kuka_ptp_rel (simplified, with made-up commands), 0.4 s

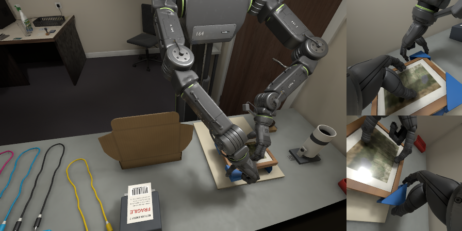R joints 68 6 -100 34 109 -41 -55, 630 -39 71, 5 -17 -98, 34 93 -14, 67, tips 12 -1 105, 20 79 106, 5 79 106, -8 34 54, -18 33 49. L joints 58 33 -94 91 19 -38 98, 543 34 91, 2 -43 -90, -100 1 -3, 61, tips 13 -3 105, 20 -76 106, 6 -77 105, -8 -34 56, -18 -33 50. Torso joints 884. Base. Camera 879 -330 650, -72 14 -68, 19 98 0

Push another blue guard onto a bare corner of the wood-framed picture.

R: PTP_REL {A1 4.66, A2 -0.19, A3 -13.30, A4 4.96, A5 -3.89, A6 6.33, A7 23.00}
R: GRIP(44.0)
R: SET_thumb({thumb_x 0.1, thumb_y 12.2, thumb_z 0.1})
R: SET_index({index_x 0.0, index_y -12.0, index_z 0.3})
R: SET_middle({middle_x -0.4, middle_y -13.4, middle_z 0.2})
R: SET_little({little_x -0.1, little_y -0.6, little_z 1.4})
L: PTP_REL {A1 0.03, A2 -0.02, A3 0.00, A4 0.02, A5 0.02, A6 -0.05, A7 -0.01}
L: GRIP(60.2)
L: SET_middle({middle_x 0.0, middle_y 1.2, middle_z 0.6})
